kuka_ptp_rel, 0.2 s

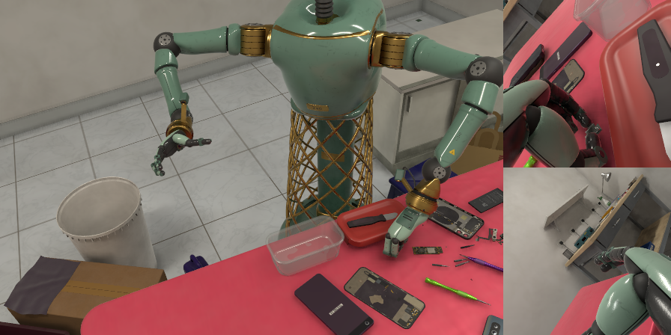R joints 109 70 37 111 106 -44 -103, 480 -196 915, 46 88 14, 88 -47 0, 81, tips 13 -24 96, 18 103 96, 3 103 97. L joints 111 55 26 98 -133 -7 58, 437 257 697, 4 -1 -100, -92 40 -4, 3, tips 14 -26 90, 15 -48 91, 5 -36 59. Torso joints 553. Camera 1122 276 1524, -68 -34 -65, -36 93 -10

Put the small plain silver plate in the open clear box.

R: PTP_REL {A1 0.03, A2 0.10, A3 -0.02, A4 0.08, A5 -0.06, A6 0.00, A7 -0.02}
L: PTP_REL {A1 3.11, A2 -0.45, A3 -2.50, A4 1.24, A5 1.34, A6 0.21, A7 -0.21}
L: GRIP(0.0)
